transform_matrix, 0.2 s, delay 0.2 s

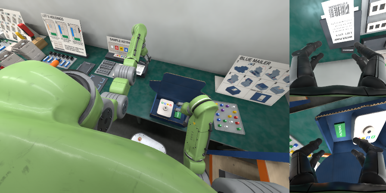R 387 -97 141, 30 0 -95, 0 100 0, 78, tips 19 -47 146, 18 47 147, -18 47 147, -18 -47 147. L 665 351 134, 13 -1 -99, 6 100 0, 82, tips 18 49 146, 18 -49 147, -18 -48 147, -18 49 146. Base. Camera 94 34 720, 41 22 -88, 46 -89 0
right matrix: -0.954 0.000 0.301 0.387 -0.001 1.000 -0.001 -0.097 -0.301 -0.001 -0.954 0.141; gripper: 0.078; thumb: 0.019 -0.047 0.146; index: 0.018 0.047 0.147; middle: -0.018 0.047 0.147; ring: -0.018 -0.047 0.147
left matrix: -0.989 0.063 0.135 0.665 0.062 0.998 -0.011 0.351 -0.135 -0.002 -0.991 0.134; gripper: 0.082; thumb: 0.018 0.049 0.146; index: 0.018 -0.049 0.147; middle: -0.018 -0.048 0.147; ring: -0.018 0.049 0.146
base: 0.000 0.000 0.000

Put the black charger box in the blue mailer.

right matrix: -0.952 0.000 0.306 0.386 0.000 1.000 0.001 -0.098 -0.306 0.001 -0.952 0.142; gripper: 0.079
left matrix: -0.988 0.063 0.138 0.664 0.063 0.998 -0.008 0.349 -0.138 0.001 -0.990 0.135; thumb: 0.019 0.049 0.146; middle: -0.018 -0.049 0.147; ring: -0.018 0.050 0.146
base: 0.048 0.035 -0.064
